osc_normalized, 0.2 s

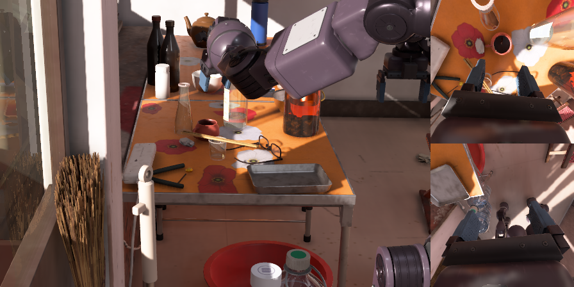R 593 107 702, 0 0 -100, 0 -100 0, 94. L 874 560 644, 30 16 -94, 44 -90 -1, 60. Camera -1085 606 1228, 93 -2 -37, -2 -100 2

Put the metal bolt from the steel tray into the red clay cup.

[0.000, 0.000, 0.000, 0.000, 0.000, 0.000, -1.00, -0.015, -0.009, 0.030, -0.016, 0.015, -0.002, -0.28]
